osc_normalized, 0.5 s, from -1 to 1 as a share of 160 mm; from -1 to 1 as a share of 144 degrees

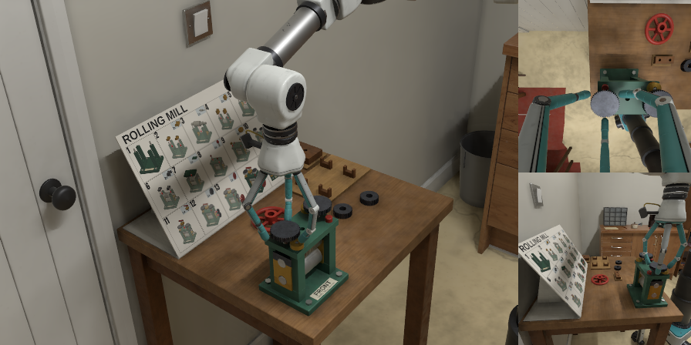R 504 91 176, 0 0 -100, -79 -61 0, 64, tips 0 -38 199, 33 19 199, -33 20 199. Base. Camera 198 1083 972, 28 -79 -54, -95 -30 -6

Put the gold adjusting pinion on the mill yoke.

[0.072, -0.284, 0.185, -0.003, -0.001, -0.017, 0.27, 0.000, 0.000, 0.000, 0.000, 0.000, 0.000, 0.000, 0.000, 0.000, 0.000, 0.000, 0.000]
